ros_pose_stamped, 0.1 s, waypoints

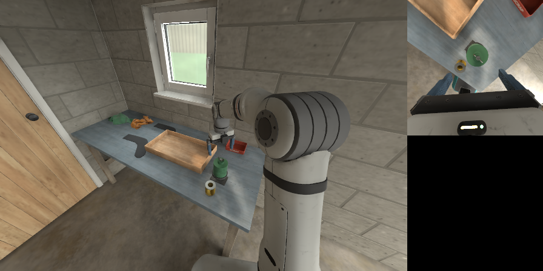R 547 148 265, 3 -6 -100, 46 -89 6, 110. Base. Camera 12 162 727, 81 11 -58, 14 -99 0
pose: {position: {x: 0.5468, y: 0.1477, z: 0.2653}, orientation: {x: 0.972, y: 0.235, z: 0.007, w: 0.031}}
gripper: {position: 0.1100}
base: {forward: 0.0000, left: 0.0000, turn_left: 0.000}

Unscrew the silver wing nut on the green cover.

pose: {position: {x: 0.5692, y: 0.1403, z: 0.2593}, orientation: {x: 0.991, y: 0.136, z: 0.005, w: -0.002}}
base: {forward: 0.0006, left: 0.0000, turn_left: 0.000}
